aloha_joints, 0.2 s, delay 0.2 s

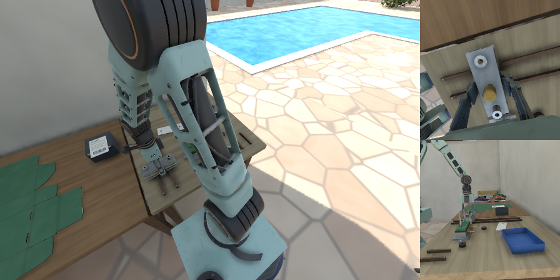R joints -11 22 8 126 -5 32 -66, 388 121 31, -1 0 -100, 100 -1 -1, 57. Torso joints 294. Camera -15 94 626, 54 -34 -77, -54 -84 0
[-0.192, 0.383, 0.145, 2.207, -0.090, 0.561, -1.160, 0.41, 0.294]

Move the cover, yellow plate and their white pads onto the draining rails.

[-0.194, 0.386, 0.144, 2.209, -0.092, 0.551, -1.157, 0.53, 0.295]
